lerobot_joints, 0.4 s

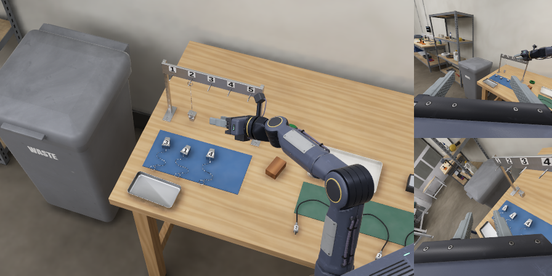R joints 58 7 8 92 65 24 126, 474 -619 353, 85 -29 -43, -51 -66 -55, 40. L joints -24 -21 -12 123 69 38 81, 376 87 495, 58 -81 -7, -81 -58 -4, 110. Torso joints 570. Camera 190 420 1791, 17 -55 -82, -96 -27 -2
{"right_j1.pos": 57.6, "right_j2.pos": 7.0, "right_j3.pos": 8.1, "right_j4.pos": 91.9, "right_j5.pos": 65.1, "right_j6.pos": 24.1, "right_j7.pos": 126.3, "right_grip.pos": 36, "left_j1.pos": -23.6, "left_j2.pos": -21.2, "left_j3.pos": -12.5, "left_j4.pos": 123.2, "left_j5.pos": 68.6, "left_j6.pos": 37.9, "left_j7.pos": 81.0, "left_grip.pos": 100, "t1.pos": 570.4}

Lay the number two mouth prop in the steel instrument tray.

{"right_j1.pos": 48.7, "right_j2.pos": 23.6, "right_j3.pos": 8.4, "right_j4.pos": 78.3, "right_j5.pos": 62.8, "right_j6.pos": -1.0, "right_j7.pos": 143.5, "right_grip.pos": 36, "left_j1.pos": -23.6, "left_j2.pos": -21.2, "left_j3.pos": -12.4, "left_j4.pos": 123.2, "left_j5.pos": 68.6, "left_j6.pos": 37.9, "left_j7.pos": 81.1, "left_grip.pos": 100, "t1.pos": 570.3}
